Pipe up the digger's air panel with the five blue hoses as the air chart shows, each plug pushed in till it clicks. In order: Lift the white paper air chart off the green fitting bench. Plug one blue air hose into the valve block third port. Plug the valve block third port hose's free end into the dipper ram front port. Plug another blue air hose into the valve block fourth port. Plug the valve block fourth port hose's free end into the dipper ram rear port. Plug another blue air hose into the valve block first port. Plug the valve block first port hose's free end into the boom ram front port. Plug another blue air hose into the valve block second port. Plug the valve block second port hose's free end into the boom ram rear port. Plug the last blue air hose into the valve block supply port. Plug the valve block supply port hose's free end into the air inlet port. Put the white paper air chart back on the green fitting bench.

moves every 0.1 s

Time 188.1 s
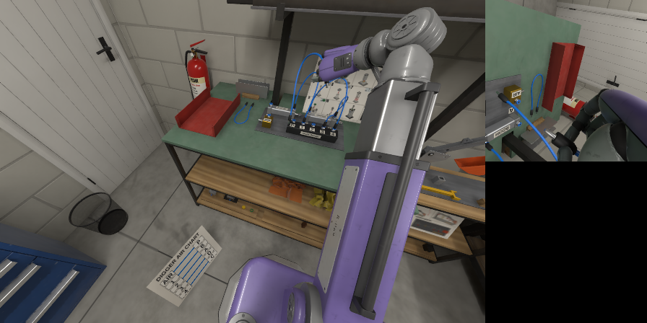C550 R569558386525551582405527513000t518537603i519558604m507533570r492529564l483531556e576538325 E520550

R502498499501500499500t500510493i503489493m500499499l500500499
Rt500508494i502490494
Rl501500500
Rl501500501
hold
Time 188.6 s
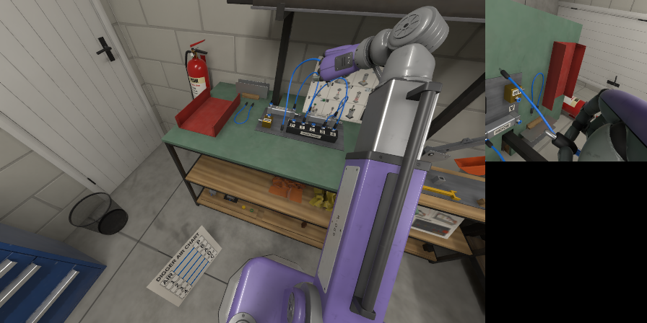C550 R569558386526550583405528513000t518537603i519559605m507532569r492529563l483531555e576538325 E520550

R500500499
R500501499m500501501
hold
hold
R501499499
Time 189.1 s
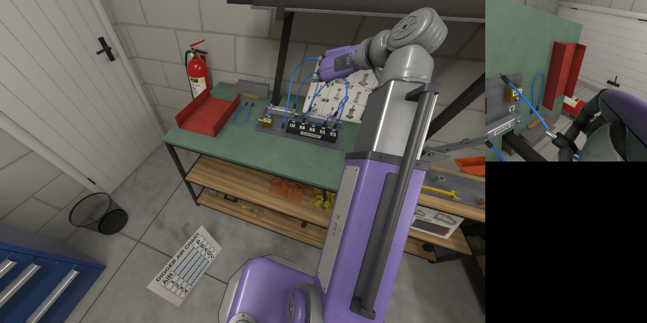C550 R569558386526550583405528513000t517537603i519559605m507532570r492529563l483531555e576539325 E520550

hold
hold
hold
hold
hold
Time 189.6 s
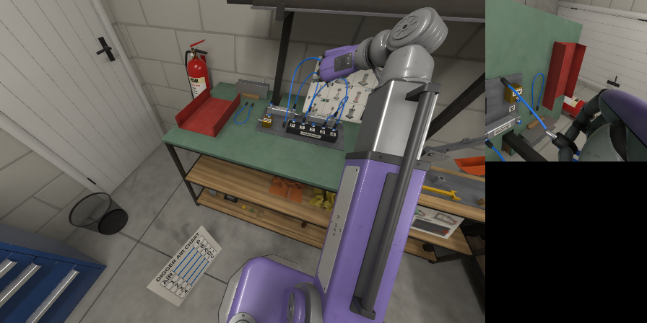C550 R569558386526550583405528513000t517537603i519559605m507533570r492529563l483531555e576539325 E520550

hold
hold
hold
hold
hold
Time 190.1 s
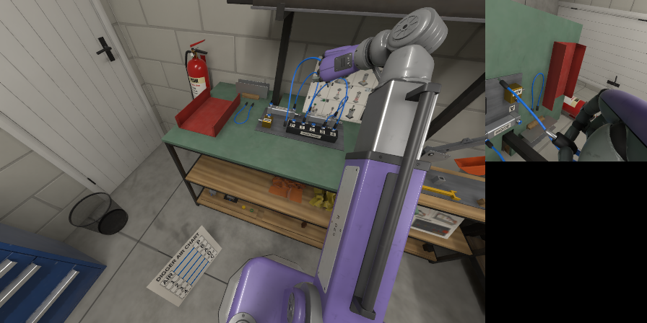C550 R569558386526550583405528513000t517537603i519559605m507533570r492529563l483531555e576539325 E520550

hold
hold
hold
hold
hold
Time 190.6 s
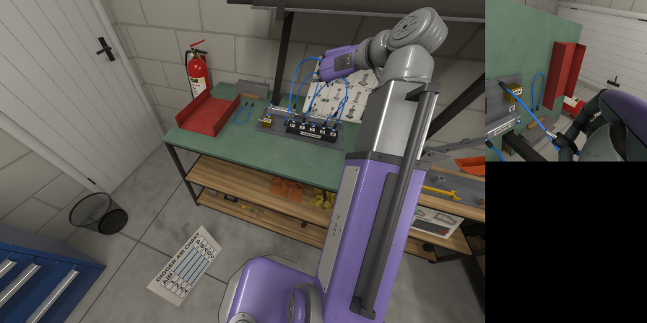C550 R569558386526550583405528513000t517537603i519559605m507533570r492529563l483531555e576539325 E520550

hold
hold
Rt500507495l501500502
hold
hold
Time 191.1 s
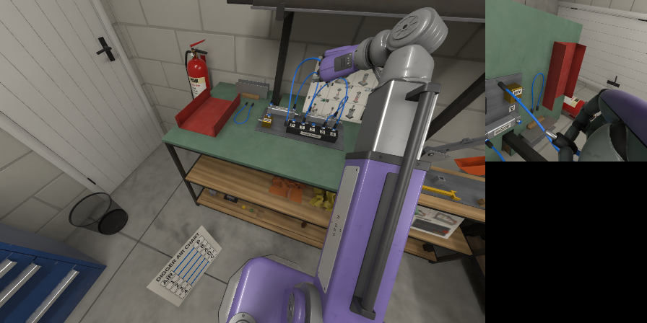C550 R569558386526550583405528513000t517537603i519559605m507533570r492529563l483531556e576539325 E520550

hold
hold
hold
hold
hold
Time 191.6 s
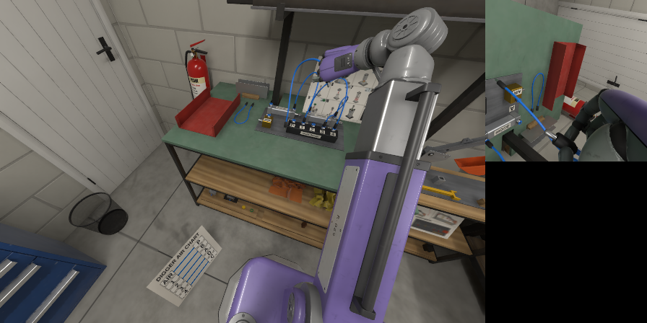C550 R569558386526550583405528513000t517537603i519559605m507533570r492529563l483531556e576539325 E520550

hold
hold
hold
hold
hold
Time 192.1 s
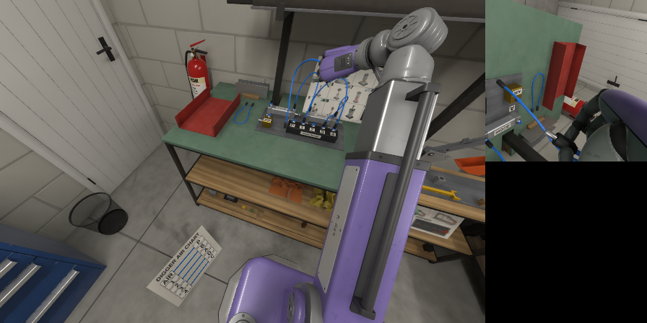C550 R569558386526550583405528513000t517537603i519559605m507533570r492529563l483531556e576539325 E520550

hold
hold
hold
hold
hold
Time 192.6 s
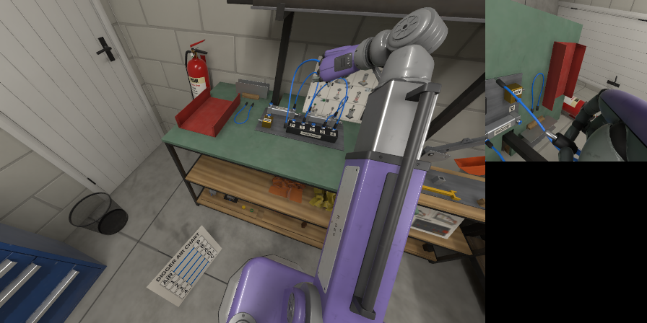C550 R569558386526550583405528513000t517537603i519559605m507533570r492529563l483531556e576539325 E520550

hold
hold
hold
hold
hold
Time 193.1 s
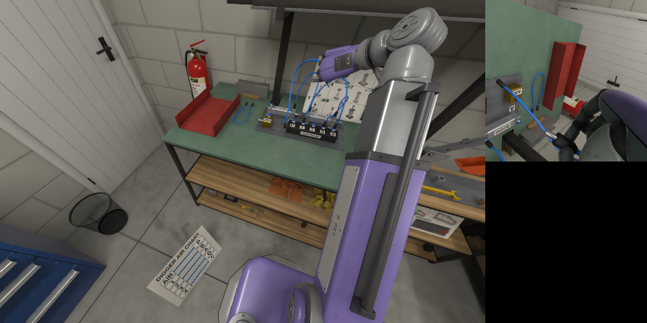C550 R569558386526550583405528513000t517537603i519559605m507533570r492529563l483531556e576539325 E520550

hold
hold
hold
Rt501507496i502489493r500500499
hold
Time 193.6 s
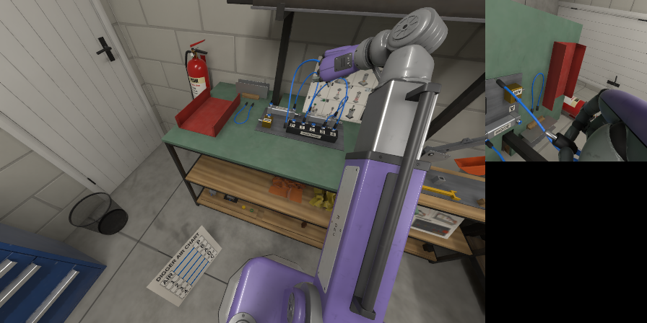C550 R569558386526550583405528513000t517537603i519559605m507533570r492529563l483531556e576539325 E520550

hold
R502503500
R503508500
R504517501
R506526501
